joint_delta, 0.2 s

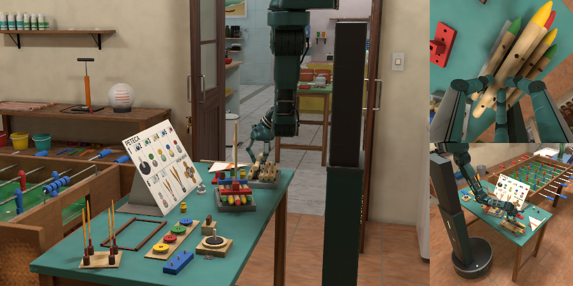R joints 79 22 79 44 -94 100, 245 -411 92, 7 -1 -100, -99 -11 -7, 20, tips 0 -25 153, 14 8 151, -13 7 151. Torso joints 793. Base. Camera -168 1637 668, 28 -93 -23, -96 -29 -1

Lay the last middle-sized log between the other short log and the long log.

R498502493496502500485t500516493i499492498m503491497 B500500500
